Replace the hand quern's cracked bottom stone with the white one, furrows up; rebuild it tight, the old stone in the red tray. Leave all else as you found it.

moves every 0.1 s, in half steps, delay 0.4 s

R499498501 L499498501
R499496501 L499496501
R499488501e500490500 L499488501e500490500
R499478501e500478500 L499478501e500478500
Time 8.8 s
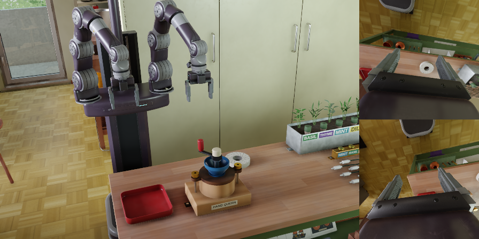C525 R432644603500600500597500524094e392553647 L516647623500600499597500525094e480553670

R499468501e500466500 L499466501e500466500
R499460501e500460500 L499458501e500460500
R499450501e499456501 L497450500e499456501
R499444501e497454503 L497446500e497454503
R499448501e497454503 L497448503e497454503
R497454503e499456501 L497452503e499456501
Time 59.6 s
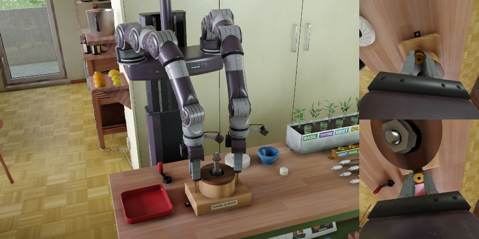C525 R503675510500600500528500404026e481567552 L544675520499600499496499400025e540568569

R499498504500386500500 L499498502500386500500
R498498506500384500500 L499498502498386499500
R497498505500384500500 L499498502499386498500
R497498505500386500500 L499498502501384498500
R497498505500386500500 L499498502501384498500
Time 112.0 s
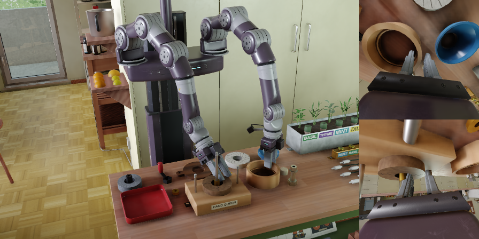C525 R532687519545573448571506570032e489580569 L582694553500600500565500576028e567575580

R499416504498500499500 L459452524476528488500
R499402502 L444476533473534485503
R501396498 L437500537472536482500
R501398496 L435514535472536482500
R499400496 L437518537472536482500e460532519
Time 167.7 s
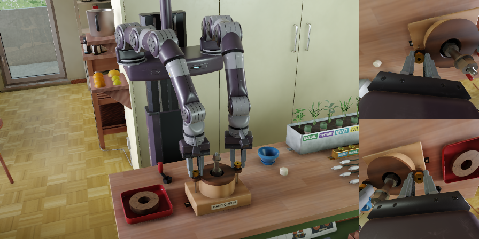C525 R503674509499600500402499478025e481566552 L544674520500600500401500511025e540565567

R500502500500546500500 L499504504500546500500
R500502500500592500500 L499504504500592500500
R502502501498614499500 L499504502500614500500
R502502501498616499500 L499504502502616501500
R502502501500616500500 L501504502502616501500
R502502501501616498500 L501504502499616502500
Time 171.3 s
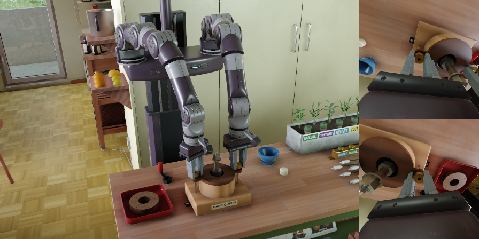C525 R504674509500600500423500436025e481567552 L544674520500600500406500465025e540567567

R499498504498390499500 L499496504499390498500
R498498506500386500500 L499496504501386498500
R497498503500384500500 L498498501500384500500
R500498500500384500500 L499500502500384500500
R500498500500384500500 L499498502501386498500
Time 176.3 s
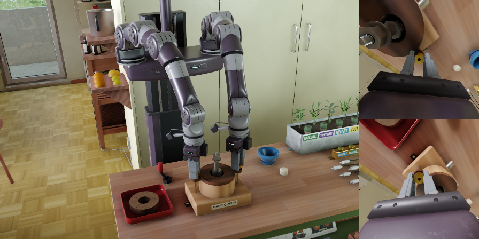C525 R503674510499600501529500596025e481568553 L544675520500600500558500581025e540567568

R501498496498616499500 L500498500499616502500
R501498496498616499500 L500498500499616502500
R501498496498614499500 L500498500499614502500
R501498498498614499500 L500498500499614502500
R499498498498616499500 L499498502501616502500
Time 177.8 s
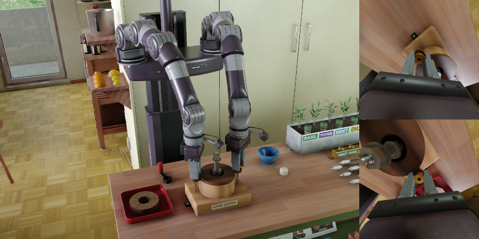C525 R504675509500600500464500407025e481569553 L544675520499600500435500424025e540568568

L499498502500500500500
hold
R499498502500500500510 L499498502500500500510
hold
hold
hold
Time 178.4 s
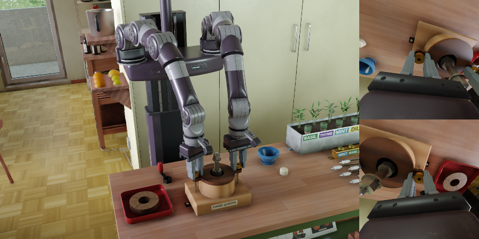C525 R504675509500600500423500437025e481569553 L544675520500600501406500465025e539568568

R499498502498492499500 L499498504500492500500
R499498502498454499500 L499496504500454500500
R497498503500412500500 L499496502500412500500
R497498503499390502500 L499498502501390498500
R499498502499386502500 L499500502501386498500
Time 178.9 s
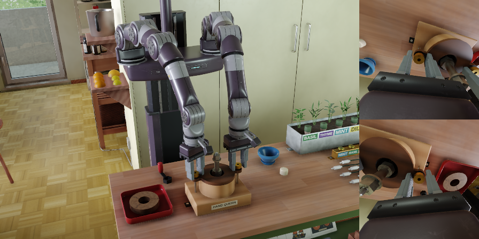C525 R504675509500600500423500437035e481569553 L544675520500600501406500465035e539568568

R499498502500384500500 L498498501499386498500
R499498504500384500500 L499498502499384498500
R499498504500386500500 L499498504500384500500
R499498504500386500500 L499498504500384500500
R499498502500386500500 L499496502501386498500
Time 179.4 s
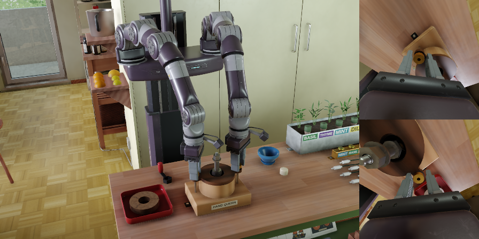C525 R504675509500600499474499403035e481568553 L544675520500600501444501417035e540568568

R499498502500384500500 L499498502501386498500
R499498502500384500500 L499498502499386498500
R498498501500384500500 L499498502498384499500
R498496501499386502500 L498496501500384500500
R499496502499386502500 L499498502500384500500
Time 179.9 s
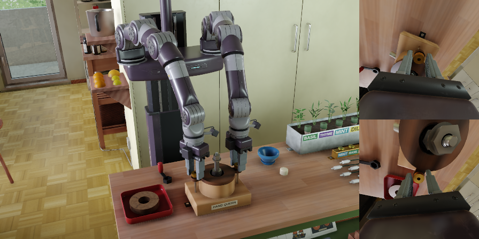C525 R504675509500600500570500429035e480568553 L544675520499600500544500410035e540567568

R501498502500384500500 L499498502501386498500
R499498502500384500500 L499498502501386498500
R497498503500386500500 L499498502500384500500
R498498501500386500500 L499498502498384499500
R499498502500384500500 L499498502499384498500
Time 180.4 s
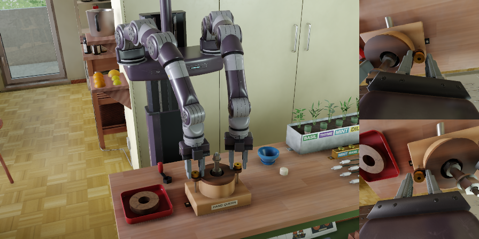C525 R504674509500600500594500534035e481569553 L544675520500600500600500502035e540567568

R499498502500384500500 L499498502501386498500
R499498504500384500500 L499498504500386500500
R499498504500386500500 L499498504498386499500
R499498502498386499500 L499498502499386498500
R499498502498384499500 L499498502501384498500
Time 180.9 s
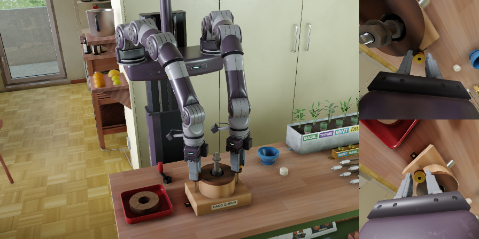C525 R504675509500600501518499598035e480569553 L544675520500600500549500587035e539567568

R499498502500384500500 L499498502500384500500
R499498502500386500500 L499496502500384500500
R499498502500386500500 L499496502499386498500
R499498502498392499500 L499498504499392498500
R499498502498430499500 L499498504500432500500
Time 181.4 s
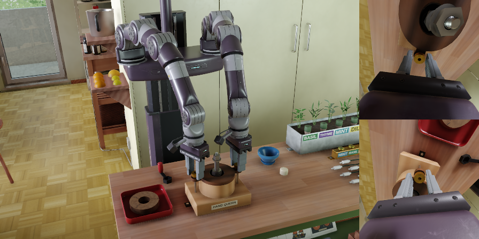C525 R504675509500600500424500565035e480569554 L544675520501600500450500587035e539568568

L499498504500472500500
R499496502500496500500
R498496501500500500481 L499498502500500500481
L499498502
hold
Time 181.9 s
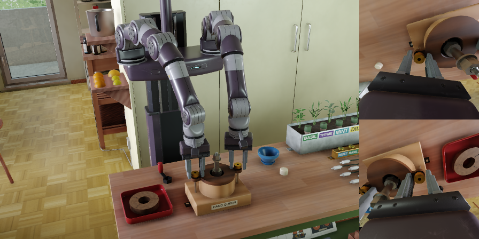C525 R504675509500600500402500480035e481569554 L544675520500600500401500513035e540568568

hold
R499498502500508500500 L499498502500508500500
R499498502500548500500 L499498502500548500500
R499498502500588500500 L499498502500588500500
R499498502500610500500 L499498502500610500500
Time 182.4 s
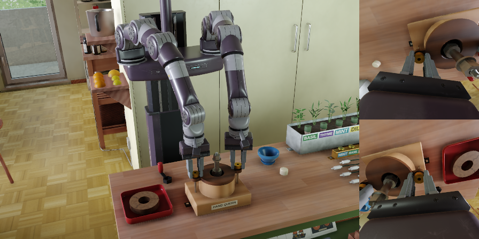C525 R504674509500600500402500478026e480569554 L544675520500600500401500511025e540568568

R501498502500614500500 L499498502499614502500
R501498502500616500500 L499498502499616502500
R501498502500616500500 L499498502499616502500
R501498502500614500500 L499498502501614502500
R501498502500614500500 L499498502501614502500
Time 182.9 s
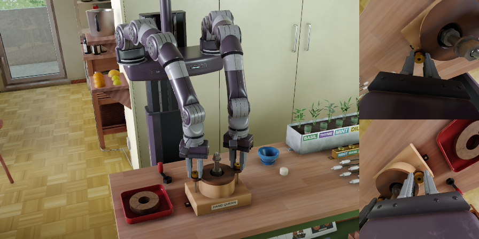C525 R503674509500600500404500530026e480569554 L544675520501600500419500559025e539568568

R504498501500616500500 L499498502502616501500
R504498501500616500500 L499498502500616500500
R504498501498614499500 L500498500501614502500
R502498499499614498500 L500498500501614502500
R502498499499616498500 L500498500500616500500
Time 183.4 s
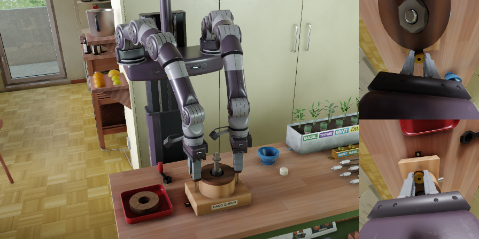C525 R503675509500600500477500597026e480569554 L544675520500600500510500599025e539568569

R502498499498616499500 L500498500500616500500
R502498499498616499500 L500498500499616502500
R502498499498614499500 L500498500499614502500
R501498498498614499500 L500498500499614502500
R501498498498616499500 L500498500499616502500
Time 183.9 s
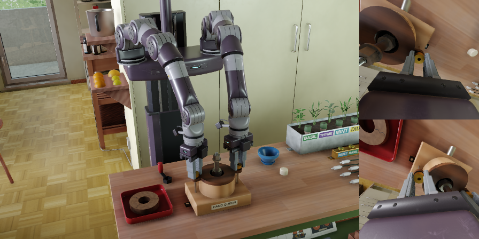C525 R503675510500600501572500569025e480569554 L544675520500600500591500542025e540568569

R501498498498616499500 L499498502499616502500
R501498498498614499500 L499498502499614502500
R501498498498614499500 L499498502499614502500
R499498498498616499500 L499498502501614502500
R499498498498616499500 L499498502501616502500
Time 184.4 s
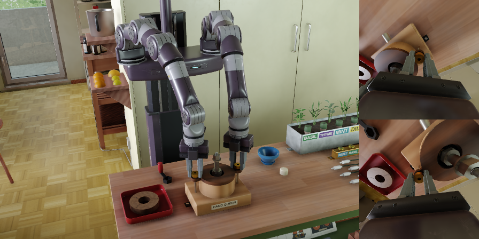C525 R504675510500600501596500472025e480569554 L544675520500600500582500443025e540568569

R498498499498614499500 L499498502502616501500
R498498499498614499500 L499498502500616500500
R498498499498614499500e503500497 L499498502500614500500
R498498499498616499500 L499498502500614500500
R498498499500608500500 L499498502500608500500
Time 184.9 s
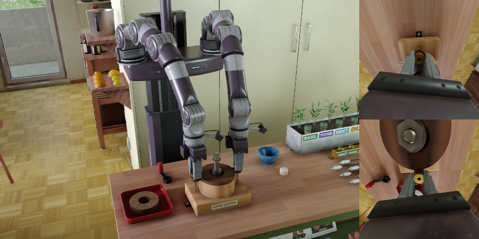C525 R504675510500600501525501403025e480570554 L544675520499600500492500400025e540568569

R499498502500490500500 L499498502500492500500
L499498504500448500500
hold
R497498503
hold
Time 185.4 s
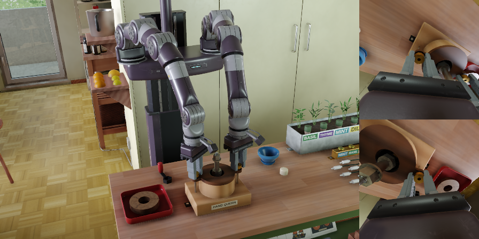C525 R504675509500600500438500421026e480569553 L544675520500600500416500445026e539568569

R497498503500500500500 L499498504500500500500
R497498503500530500500 L499498504500530500500
R497498503500566500500 L499498504500566500500
R497498503500562500500 L499498502500562500500
R499498502500532500500 L499498502500532500500
hold
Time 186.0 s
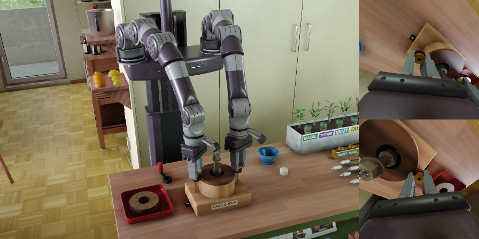C525 R504675509500600500448500415025e480569554 L544675520500600500423500436025e540568569

hold
R499498502500502500510 L499498502500502500510
hold
hold
R499498502
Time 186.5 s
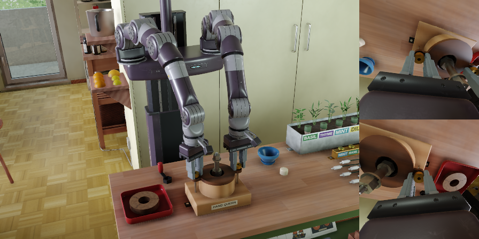C525 R503675510500600500424500435026e480569554 L544675520500600500407500464026e540568569

R499498502500484500500 L499498502500482500500
R499498502500442500500 L499498502501442498500
R499498502498406499500 L499498502501406498500
R499498504498392499500 L499496502499392498500
R499498504500390500500 L499498504498390499500
R499498502500390500500 L499498504500390500500
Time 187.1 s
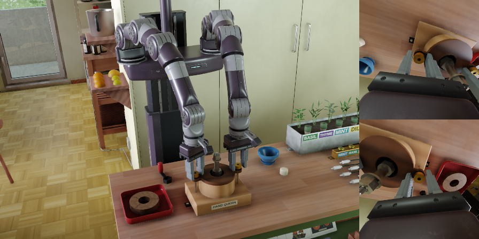C525 R504675509500600500426500433036e480569554 L544675520500600500408500460036e540568569

R499498502500390500500 L499498504500390500500
R499498502500390500500 L499498502501390498500
R498498501500404500500 L499498502501406498500
R498498501500446500500 L499498502500446500500
hold
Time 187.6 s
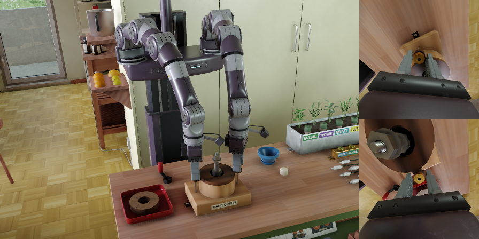C525 R504675509500600500509500400036e480569554 L544675520500600500476500403036e540568569

R499498504500498500500 L499498504500498500500
R499498504500500500480 L499498504500500500480
hold
hold
hold
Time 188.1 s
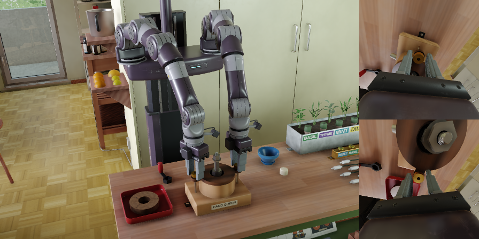C525 R504675509500600500566500425036e480569554 L544675520500600500539500408036e540568569

R499498502498514499500 L499498502500514500500
R499498502498544499500 L499498502500544500500
R499498502500560500500 L499498502500558500500
R499498502500540500500 L499498502500540500500
hold
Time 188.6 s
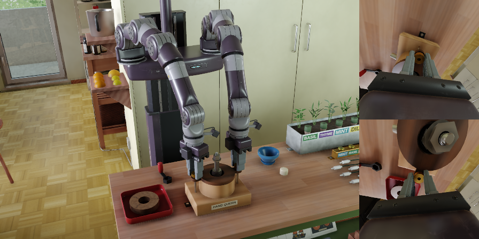C525 R503675510500600500566500425026e480569554 L544675520500600500538500408026e540568569

hold
R499496502501502498512 L499496502500504500512
hold
R499494502 L499494502
R499492502 L499494504500500500500
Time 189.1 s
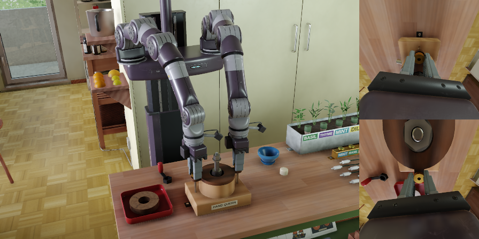C525 R503675510500600500542500409025e480569554 L544675520500600500511500401025e539568569

R499482502498494499500 L499484504500498500500
R497470505498488499500 L502472507500494500497
R487456519498478499503 L516462517500490500500
R475454533498468499504 L533466533500486500497
R462486552498460501500 L553490551500482500500
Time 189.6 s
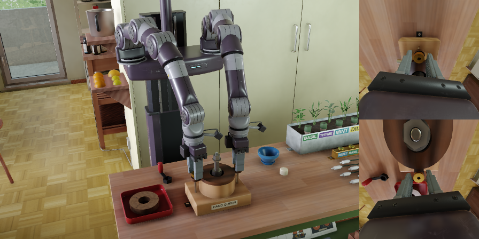C525 R504674509501600500541500409037e480568554 L544674520500600500510500400037e539567569

R449526569498454501500 L567516567500480500497
R443554576496450501500 L574532573502478501500
R441562576496448501504 L576534573502476501497
R441566578496446501500 L577534576500476500500
R441566578496446501500 L577534576501476498497
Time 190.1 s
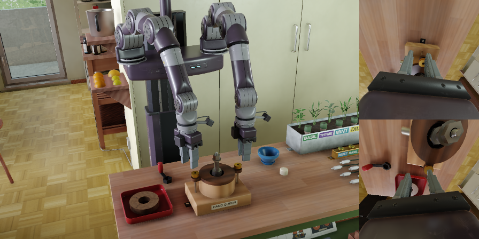C525 R498668517501600498564498423041e478555556 L553669528500600500522500402028e544558571

R441566576496448501500 L575534575501476498500
R446564571496450501503e487550493 L575534575501476498497
R464562551498458501500e492554490 L575534575501476498500
R481554526498470501500 L571532568501478498500
R491534512498482501500 L558528556500482500500
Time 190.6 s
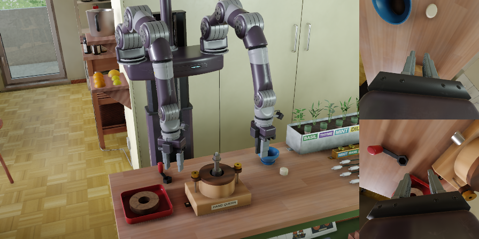C525 R483685537503600495592495461045e475559556 L573678547499600500542500409022e559559576

R497512503 L541520540500488500500
L521512522501494498500
R498500501
L498500501
hold
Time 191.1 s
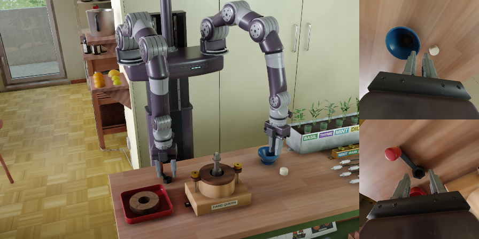C525 R476698546503600493599496489048e472571555 L591687564499600500558500419019e575565584

hold
hold
hold
hold
hold
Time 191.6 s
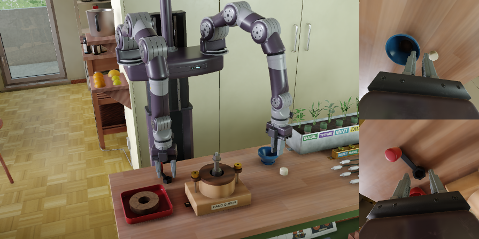C525 R476698546503600493599496489048e472572555 L592689566500600500560500420019e577566586

hold
R498500499 L498500501
R500506500 L498504501
R499510502 L496506501
R499510502 L496508501
R498510501 L498508501
R498510501 L498508501
R498510501 L498508501
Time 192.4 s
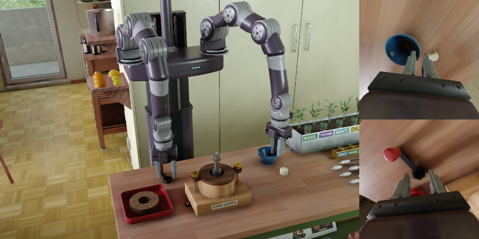C525 R476699545503600493599496489048e472573555 L592689566500600500560500420019e577567586

R499510502 L498508501
R499508502 L499504502
hold
hold
R498498501 L498498501
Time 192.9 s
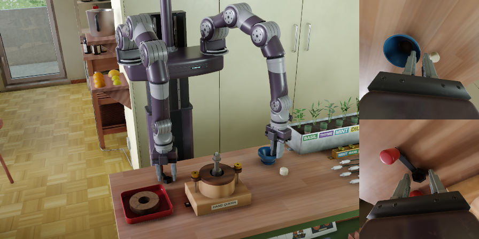C525 R476702545503600493599496489048e472576555 L592692566500600500560500420019e577569585

hold
hold
R496498499
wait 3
R499498502500500500460 L499498502500500500480
R499498502500500500460
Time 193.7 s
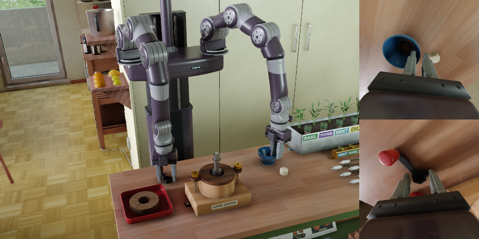C525 R476703545503600493599496489048e472577555 L592693566500600500560500420019e577570585

R499498502500500500460
R498500501500500500490 L498498501
R498498501500500500490
R498498501500500500490
hold
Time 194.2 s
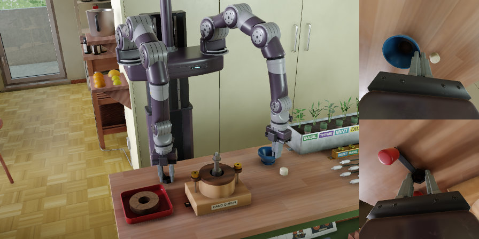C525 R476703545503600493599496489032e472577555 L592693566500600500560500420004e577570585

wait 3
L496492499500498500500
L491484496500494500500
L481474487500488500500
L471464478500482500500
L457448466500474500500
L445436457500468500500
L436430450500464500500
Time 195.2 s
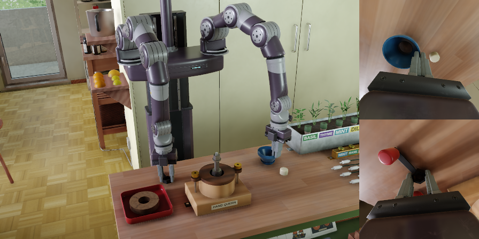C525 R476703545503600493599496489032e472577555 L591691565500600500561500421004e576569585

L435428448502462501500
L435426448502462501500
L435426448500462500500
L435428450499462502500
L435428448499462502500
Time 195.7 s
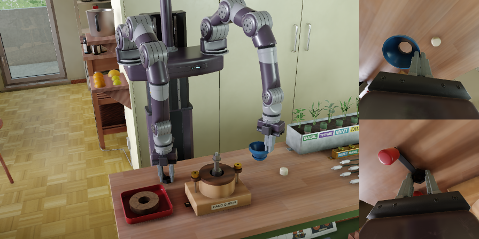C525 R476703545503600493599496489032e472577555 L580678555500600500578499438004e566557581

L435428448500462500500
L436426446500460500500
L435426448500460500500
L435428448499462502500
L434432446499462502500
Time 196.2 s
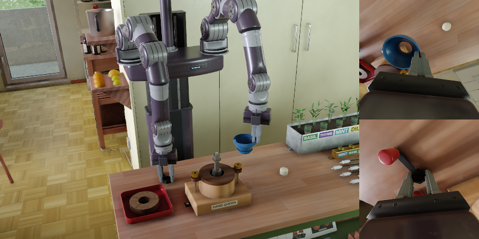C525 R476703545503600493599496489032e472577555 L563660541500600500595500468004e552544578

L436442446500462500500
L438474451500466500500
L447512459500472500500
L466556473499480502500
L483586487498488501500
